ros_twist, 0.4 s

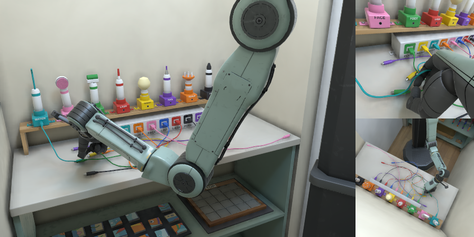R 680 -12 36, 40 7 -91, 19 -98 1, 0, tips 24 47 124, 25 68 126, 8 52 87, -14 48 77. Base. Camera -130 632 533, 52 -78 -35, -84 -55 -2

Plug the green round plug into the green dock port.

twist: {linear: {x: -0.001, y: -0.010, z: 0.006}, angular: {x: -0.09, y: 0.33, z: 0.53}}
gripper: {position: 0.009}
thumb: {thumb_x: -0.002, thumb_y: 0.001, thumb_z: 0.000}
index: {index_x: -0.003, index_y: 0.007, index_z: 0.004}
middle: {middle_x: 0.000, middle_y: -0.002, middle_z: 0.001}
ring: {ring_x: 0.000, ring_y: 0.000, ring_z: 0.000}
cmd_vel: {linear: {x: 0.000, y: 0.000}, angular: {z: 0.000}}
